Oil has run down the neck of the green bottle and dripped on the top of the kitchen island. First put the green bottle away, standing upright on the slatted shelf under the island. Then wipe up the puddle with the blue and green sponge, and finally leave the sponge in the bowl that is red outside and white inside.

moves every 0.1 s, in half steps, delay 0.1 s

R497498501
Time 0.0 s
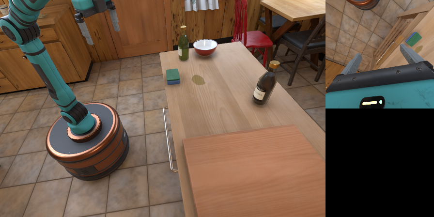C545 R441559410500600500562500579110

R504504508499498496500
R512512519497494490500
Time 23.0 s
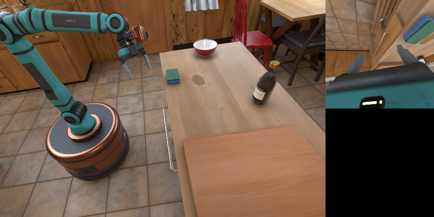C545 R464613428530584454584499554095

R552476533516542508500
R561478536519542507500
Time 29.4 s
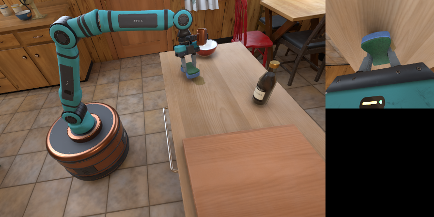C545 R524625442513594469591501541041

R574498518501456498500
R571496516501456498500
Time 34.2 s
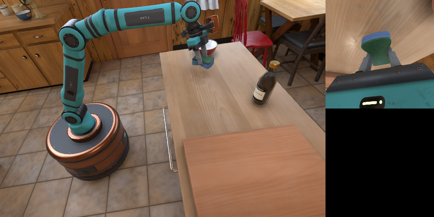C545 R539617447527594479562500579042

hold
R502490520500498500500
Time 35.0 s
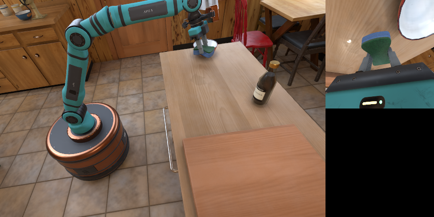C545 R544611470528594480557500582042

R524488625
R522496612502494501500
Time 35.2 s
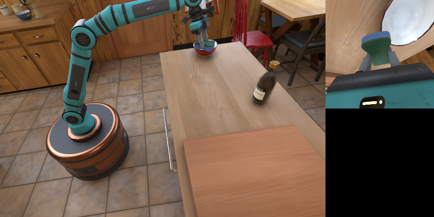C545 R546610479529594481555500583042

R518502595
R513506572
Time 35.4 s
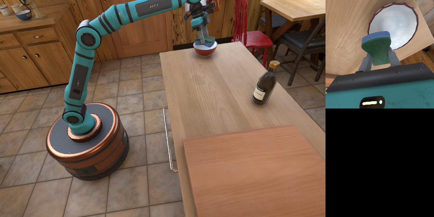C545 R548610488529594481554500584042

R507504551501498498500
R503500529
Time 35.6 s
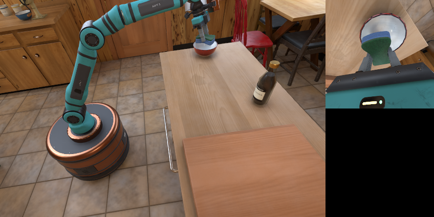C545 R549611495529594482554500584042

hold
R497496501
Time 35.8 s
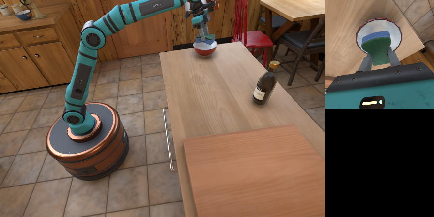C545 R550611497529594482553500585042

hold
hold
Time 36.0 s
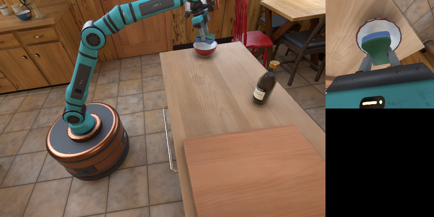C545 R550611497529594482553500585042

R500508500
R503522499500498500500
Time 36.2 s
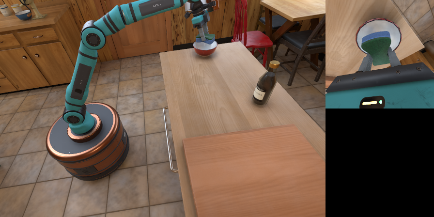C545 R550611497529594482553500585042

R503540499
R501548498
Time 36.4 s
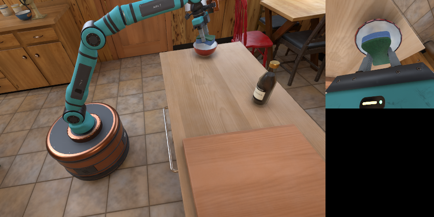C545 R550614497529594482552500585042

R498544499
R498536499
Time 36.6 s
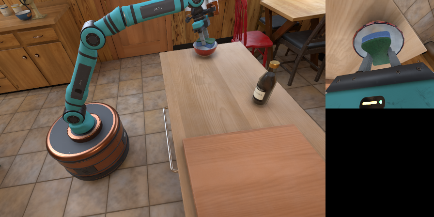C545 R551618497529594482552500585042

R497528501
R497522501
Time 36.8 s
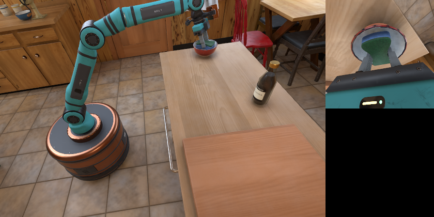C545 R551622497529594482552500585042

R496520501
R496518499500500500534
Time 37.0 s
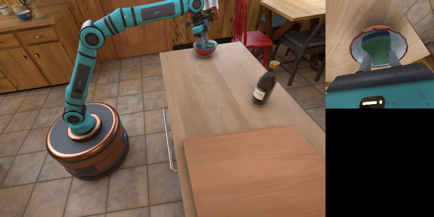C545 R551624497529594482552500585042

hold
R498504499
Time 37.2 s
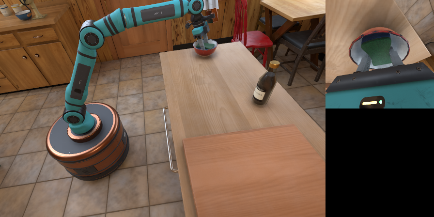C545 R551626497529594482552500585060

hold
R496494501
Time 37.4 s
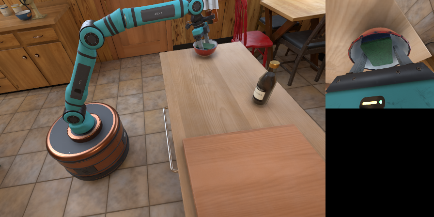C545 R551626497529594482552500585076

R493476502
R490454503
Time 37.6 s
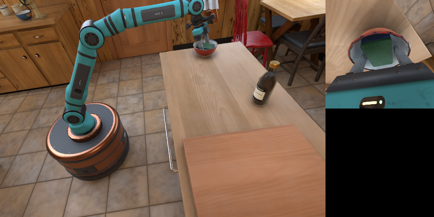C545 R551626497529594482552500585076

R490434505
R487422506
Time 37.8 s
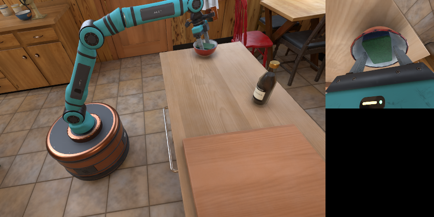C545 R550622498529594482552500585076

R484412509
R479404512
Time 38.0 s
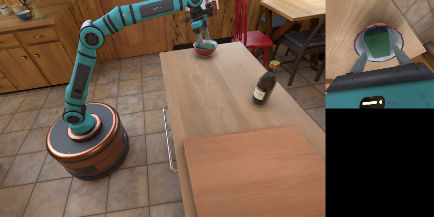C545 R549613498529594482552500585076

R475392512
R472390513
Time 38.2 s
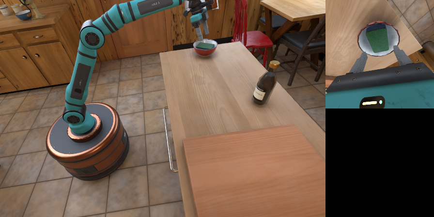C545 R548607499529594482552500585076

R475396512
R477410511
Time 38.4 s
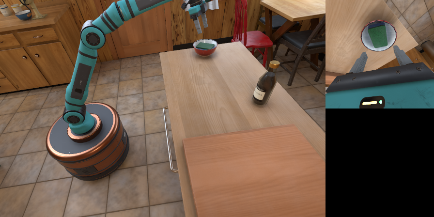C545 R545597500529594482552500585076

R482432509
R487450506
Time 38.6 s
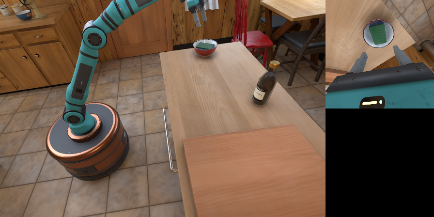C545 R544590502529594482552500585076

R492472504
R496486501
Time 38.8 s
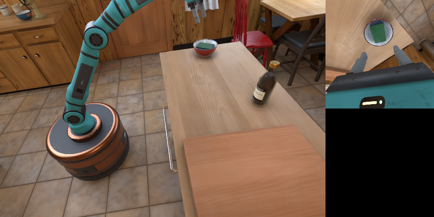C545 R543586502529594482552500585076

hold
hold
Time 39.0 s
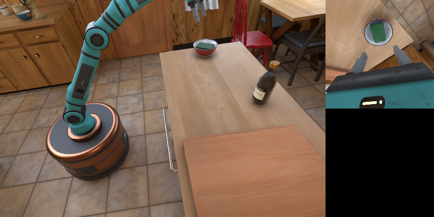C545 R543585502529594482552500585076

hold
hold
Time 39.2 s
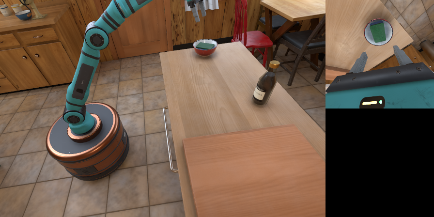C545 R543585502529594482552500585076

hold
hold
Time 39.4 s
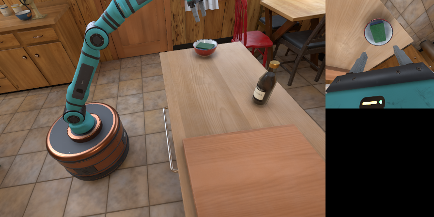C545 R543585502529594482552500585076

hold
hold
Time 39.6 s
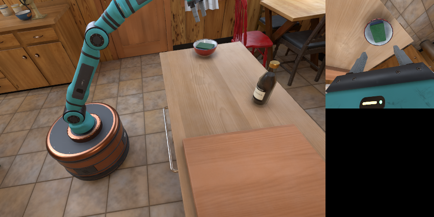C545 R543585502529594482552500585076

hold
hold
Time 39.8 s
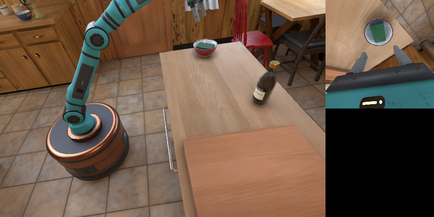C545 R543585502529594482552500585076

hold
hold
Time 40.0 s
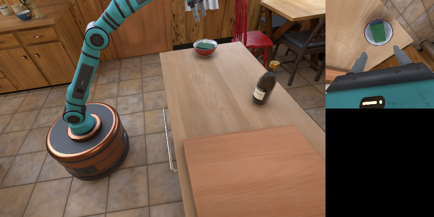C545 R543585502529594482552500585076

hold
hold
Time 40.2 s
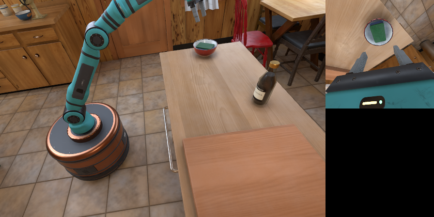C545 R543585502529594482552500585076

hold
hold
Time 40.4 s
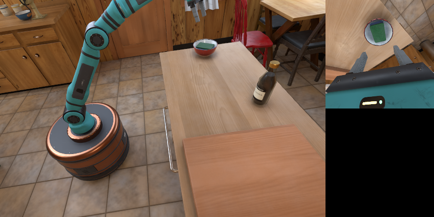C545 R543585502529594482552500585076

done
